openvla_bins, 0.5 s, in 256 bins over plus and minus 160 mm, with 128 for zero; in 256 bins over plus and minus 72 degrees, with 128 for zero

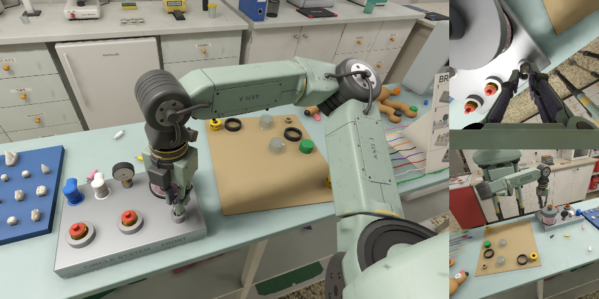R -103 106 524, -6 72 69, 92 31 -24, 18. Base. Camera 558, 5 -72 -69

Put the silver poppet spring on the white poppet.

127 135 134 128 128 128 30 128 128 128
